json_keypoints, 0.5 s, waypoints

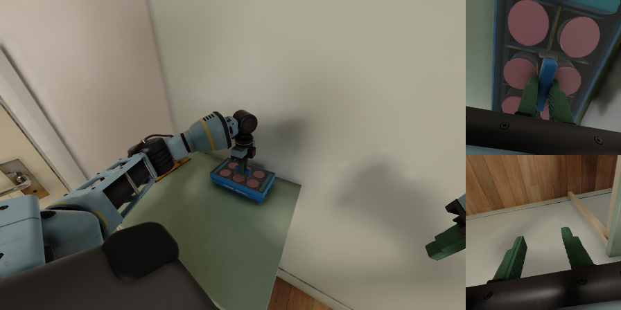R 497 -127 542, 14 4 -99, -24 97 0, 50. L 595 366 405, 0 -1 -100, 99 17 0, 15. Base. Head 41 32. Camera 182 60 801, 64 56 -53, 66 -75 0
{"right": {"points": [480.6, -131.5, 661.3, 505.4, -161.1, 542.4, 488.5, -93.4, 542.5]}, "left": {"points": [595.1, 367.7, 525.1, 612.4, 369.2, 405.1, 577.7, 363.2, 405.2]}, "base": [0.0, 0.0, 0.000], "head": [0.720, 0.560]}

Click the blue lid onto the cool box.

{"right": {"points": [479.7, -131.8, 661.2, 504.6, -161.3, 542.3, 487.6, -93.7, 542.4]}, "left": {"points": [594.9, 366.6, 513.5, 621.1, 369.6, 393.4, 568.6, 360.6, 393.5]}, "base": [0.0, 0.0, -0.001], "head": [0.735, 0.557]}
